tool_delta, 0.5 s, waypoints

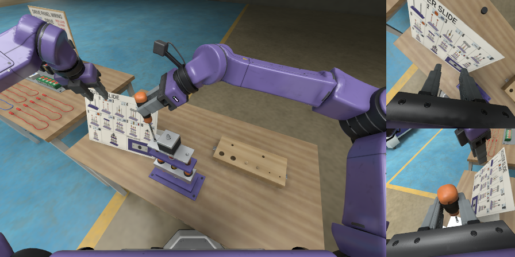R -132 269 308, -84 53 -4, -5 0 100, 33. L -332 317 418, -6 94 34, 99 0 17, 38. Base. Head 0 50. Camera 702, 0 77 64, 100 0 0

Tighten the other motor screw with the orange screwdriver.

R499498503457499527490 L501500501 B500500500
